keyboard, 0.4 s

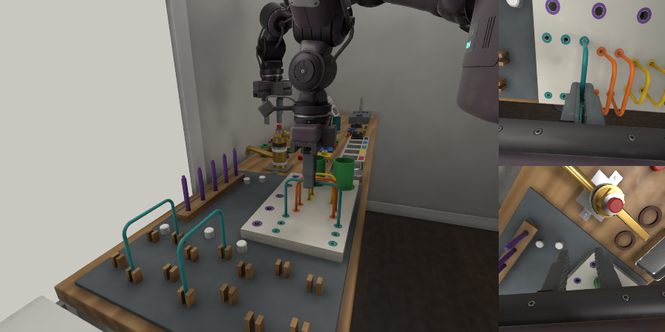R 68 137 817, 0 100 0, 95 0 32, 32. L 110 206 475, 0 100 0, 44 0 90, 5. Base. Camera 327, -2 33 94, 100 5 0

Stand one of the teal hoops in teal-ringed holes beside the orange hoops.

L> z15
